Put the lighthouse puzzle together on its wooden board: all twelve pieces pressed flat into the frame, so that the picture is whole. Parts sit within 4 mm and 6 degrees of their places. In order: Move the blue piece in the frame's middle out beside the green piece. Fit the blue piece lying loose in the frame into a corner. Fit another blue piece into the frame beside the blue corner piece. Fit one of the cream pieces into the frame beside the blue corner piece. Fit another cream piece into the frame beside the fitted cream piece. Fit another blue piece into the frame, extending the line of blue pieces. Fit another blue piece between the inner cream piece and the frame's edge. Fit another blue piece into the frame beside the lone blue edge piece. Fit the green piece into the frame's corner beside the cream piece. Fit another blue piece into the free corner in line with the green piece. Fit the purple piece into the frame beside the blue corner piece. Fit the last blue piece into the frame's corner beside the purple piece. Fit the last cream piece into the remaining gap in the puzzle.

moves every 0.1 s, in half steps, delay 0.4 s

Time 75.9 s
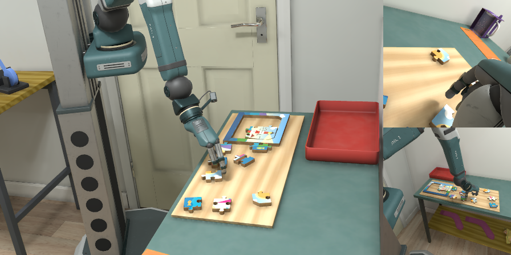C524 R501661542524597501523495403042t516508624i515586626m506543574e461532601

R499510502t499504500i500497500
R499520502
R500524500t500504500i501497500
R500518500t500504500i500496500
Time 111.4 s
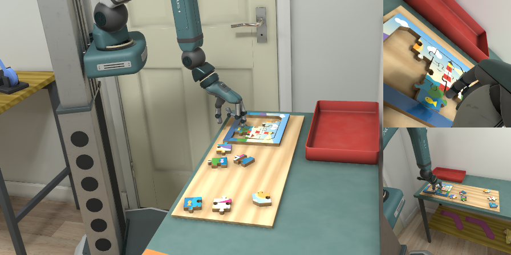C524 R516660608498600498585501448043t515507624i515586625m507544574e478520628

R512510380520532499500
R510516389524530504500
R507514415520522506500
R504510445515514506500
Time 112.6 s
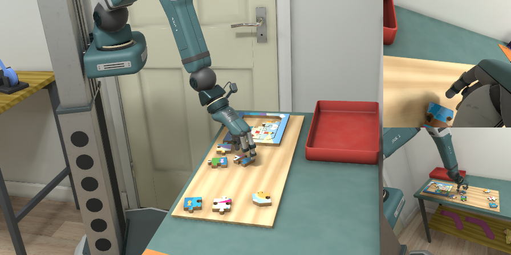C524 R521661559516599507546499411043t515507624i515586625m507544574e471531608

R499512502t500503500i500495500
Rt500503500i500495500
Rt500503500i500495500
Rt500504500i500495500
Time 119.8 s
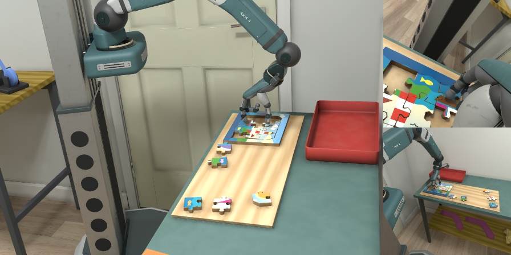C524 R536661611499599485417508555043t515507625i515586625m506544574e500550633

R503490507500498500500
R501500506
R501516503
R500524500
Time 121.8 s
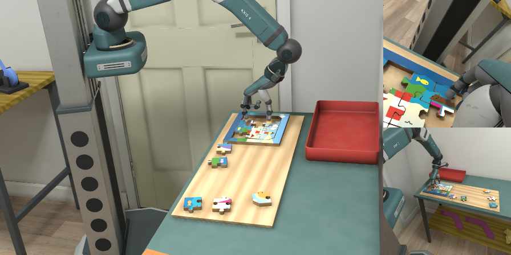C524 R538659613500599484416508554043t515507625i515586625m506544574e500549634

R500506500
R500494500
R502482501i501500501
R501482503
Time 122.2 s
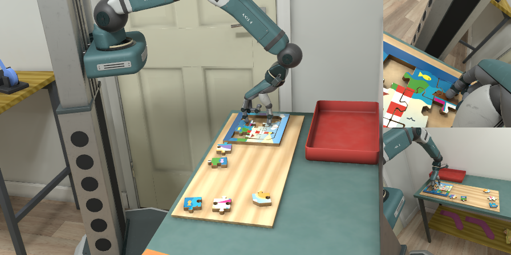C524 R538663613499599484416508554043t515507625i515587625m506544574e501552634

R501490503
hold
hold
R493494493493508496500t500494500i500506500
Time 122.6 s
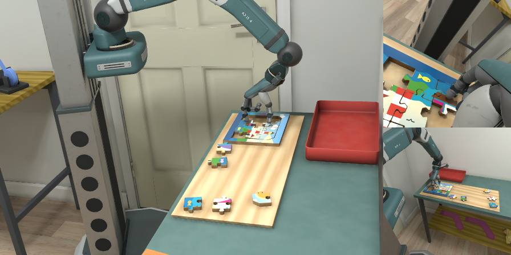C524 R538661613499599484416508554043t515507625i515587626m506544574e500551634

R485488483485520490500
R475480469475538480500
R466474458466554472500
R459470450462566467500
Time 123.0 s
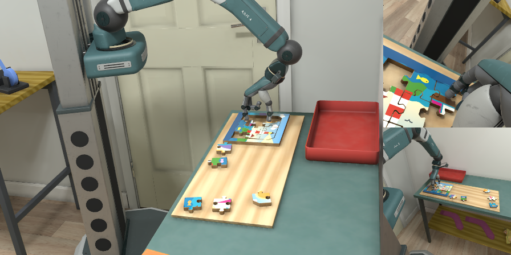C524 R538660613500599484417509555043t515507625i515586626m506544574e500550634

R457472446461574464500
R459478443465578462500
R462482443469578460500
R462486443473578458500
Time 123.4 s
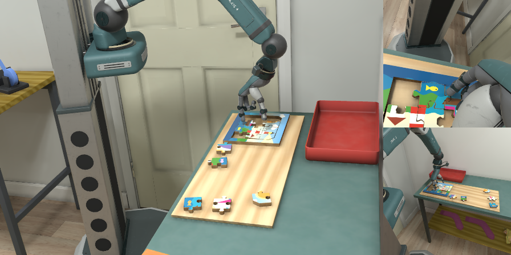C524 R532656605507593464439533572051t515502625i515592626m506544574e494538632

R462492443475580454500
R461500440479580452500
R462508438483580450500
R461514437485578447500
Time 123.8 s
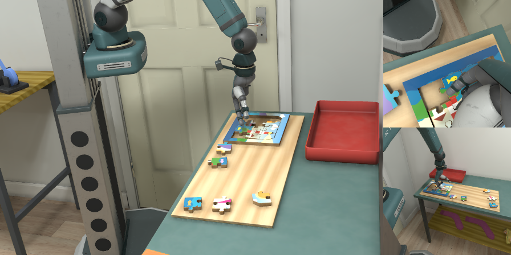C524 R524651593503580440496560580051t515502625i515592626m506544574e482523630

R461520437488576443500
R461526437487572441500
R460532434489570437500
R461534437491564438500
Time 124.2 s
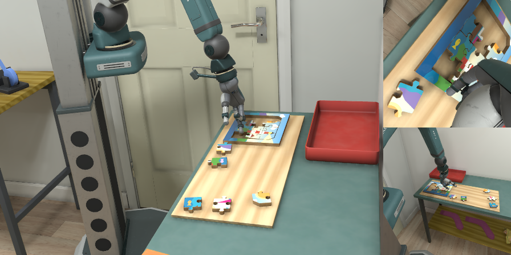C524 R515651580491571431558560555051t515502625i515592626m506544574e474518626

R462534443492556441500
R470528455493540454500
R479522471495526468500
R490512486497512483500
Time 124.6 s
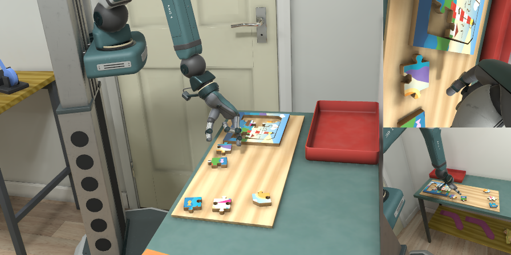C524 R507656567486572432595529510051t515502625i515592626m506544574e471522617

hold
R499500497
hold
hold
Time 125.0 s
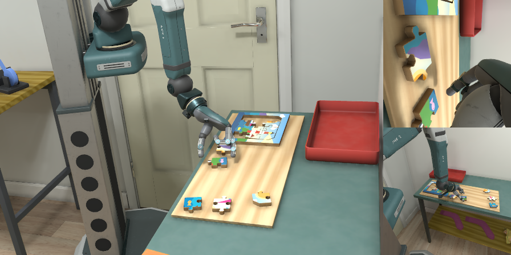C524 R502661559489573433599500484051t515502625i515592626m506544574e470532607

hold
R500510500t500504500i500498500
R500520500
R500522500
R499520502t501504500i500498500
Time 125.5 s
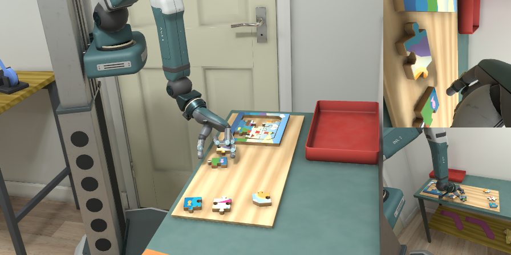C524 R501662559489573432599499483051t515502625i515592626m506544574e470534606

hold
Rt500504500i500498500
Rt500504500i500498500
R500500500503502499500
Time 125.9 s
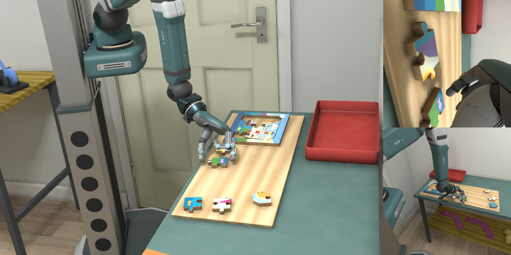C524 R501665559489573432599499483047t515505625i515590626m506544574e471536605

R501500498512508496500t500503500i500498500
R502496497524516492500t500503500i500498500
R502494494541532486500t500503500i500498500
R503494492552546480500t501503500i500498500
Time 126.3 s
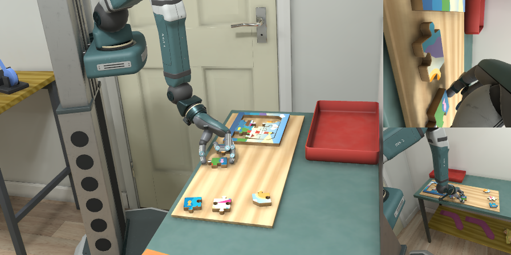C524 R501666559489573432599499483042t515509625i515588626m506544574e472538604

R501494491556556475500t501503500i500498500
R500496493550560473500i500497500
R501498496537550477500t502498500
R499498497523536484500i500497500
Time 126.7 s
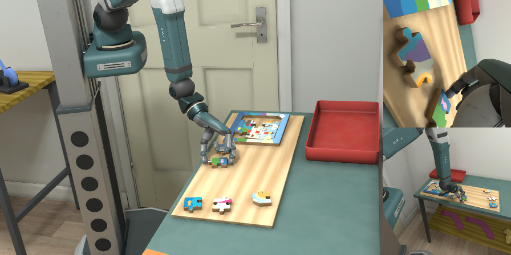C524 R501666559485586451594497467038t514512624i515586626m506544574e470534605

R501500498511518491500i500497500
R500500500t500499500
Ri500496500
Ri500495500
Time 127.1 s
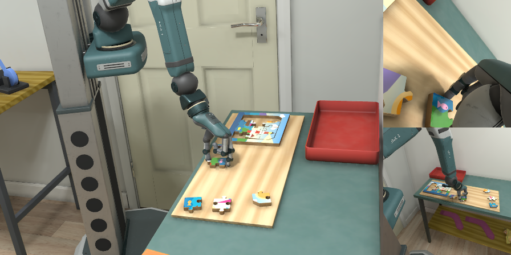C524 R502666559489598486575499434035t515513624i515583626m506544574e467530606

R500500500500500500500
Rt500498500i500505499
R500498500
hold
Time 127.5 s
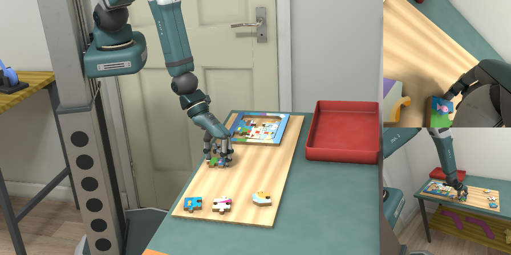C524 R502666559491599489572498430035t515512624i515580626m506544574e466530605

hold
hold
hold
Rt500506500i500494500
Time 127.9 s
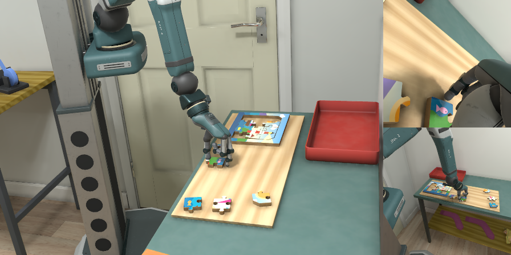C524 R502666559491599489572499430037t515511624i515581625m506544574e466530605

hold
R500502500
Rt500504500i500495500
hold
Rt500499500i500499500
Rt500502500i500498500m500500498
